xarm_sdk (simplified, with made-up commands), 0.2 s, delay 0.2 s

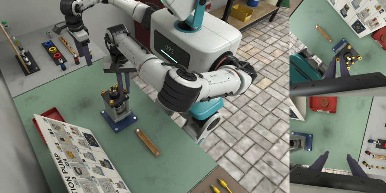R 377 -361 192, 0 0 -100, 4 -100 0, 77. L 330 -52 205, 0 1 -100, 84 -55 0, 14. Base. Camera 574 458 815, -36 -54 -76, -82 57 -1
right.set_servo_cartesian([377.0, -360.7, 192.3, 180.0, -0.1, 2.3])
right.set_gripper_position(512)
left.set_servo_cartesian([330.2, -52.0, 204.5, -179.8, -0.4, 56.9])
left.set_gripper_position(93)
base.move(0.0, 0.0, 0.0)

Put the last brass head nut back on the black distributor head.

right.set_servo_cartesian([377.2, -360.8, 192.3, 180.0, 0.0, 2.3])
left.set_servo_cartesian([330.9, -51.8, 201.5, -179.9, 0.2, 57.0])
left.set_gripper_position(0)
base.move(-0.1, 0.0, 0.0)
